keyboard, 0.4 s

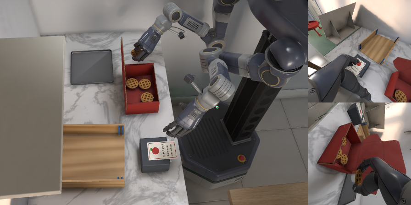R -1 1180 1018, -59 79 15, -25 0 -97, 45, tips 14 17 125, 23 76 125, 7 77 125, -10 42 59, -22 40 53. L 142 1105 646, -34 84 41, 47 -23 85, 96, tips 15 12 123, 21 -106 124, 4 -106 125, -13 -107 122, -28 -104 102. Base. Camera 1321, 5 84 54, 100 -6 0

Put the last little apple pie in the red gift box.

R> a6 f4 s92 e2 x15
